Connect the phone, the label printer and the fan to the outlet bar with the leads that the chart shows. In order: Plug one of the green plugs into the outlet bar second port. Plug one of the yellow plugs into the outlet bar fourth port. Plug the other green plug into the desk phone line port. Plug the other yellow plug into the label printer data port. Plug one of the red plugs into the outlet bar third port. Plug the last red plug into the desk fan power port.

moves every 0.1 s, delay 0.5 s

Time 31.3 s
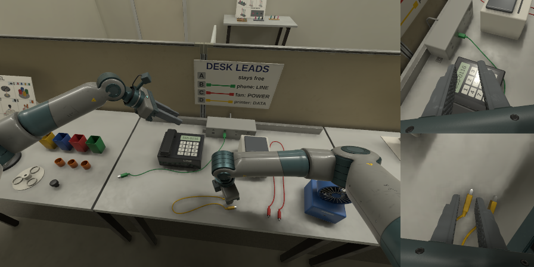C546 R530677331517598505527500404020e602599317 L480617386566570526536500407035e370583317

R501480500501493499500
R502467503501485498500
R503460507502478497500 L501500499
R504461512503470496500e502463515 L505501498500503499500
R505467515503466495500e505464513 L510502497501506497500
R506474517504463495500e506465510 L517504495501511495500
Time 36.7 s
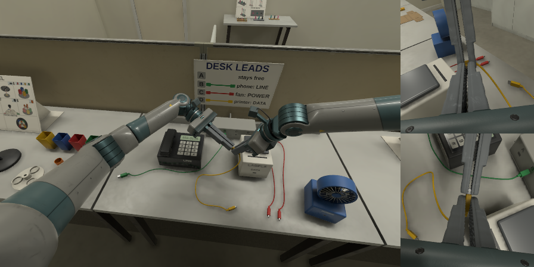C546 R535634359460586530560500580008e635546307 L532631361575535444440500420003e427607334

hold
R500500499
R500500499499500499500 L499501499491496507500
L499501499476488519500
R500501499498500498500 L499501499461482529500
R500501499498500497500 L499500499453478535500
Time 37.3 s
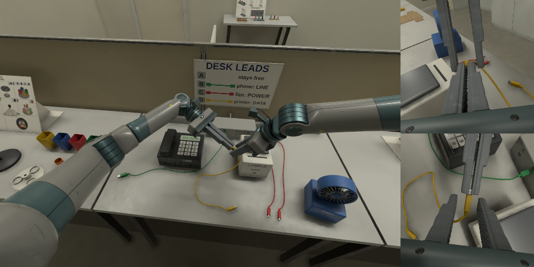C546 R535634359460586530560500580035e635546308 L532631362575535444440500420003e427606334

R500501499498500496500 L500500499449476538500
R500501499498500496500 L500500499448476539500
R499502499498500497500 L500500499447475539500
R500502498498500497500 L499501499447475539500
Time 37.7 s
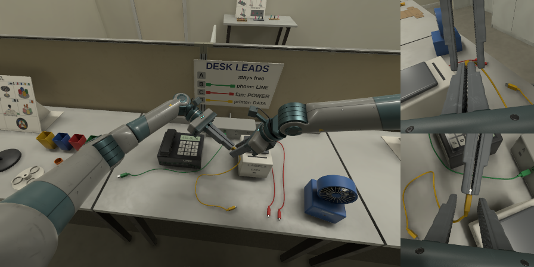C546 R535634359460587529560500580035e634546308 L532631362575535444444489418003e427606335

R500502498498500497500 L499500499456479533500
L499500499472487521500
hold
L500501499495498504500
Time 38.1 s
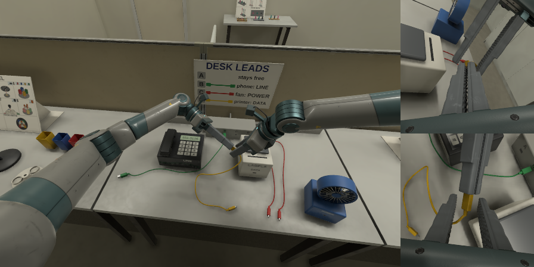C546 R535634359464589527560500580035e632544310 L532631361575535443487424436003e425601337

R500500499500500500465 L500501499
hold
hold
hold
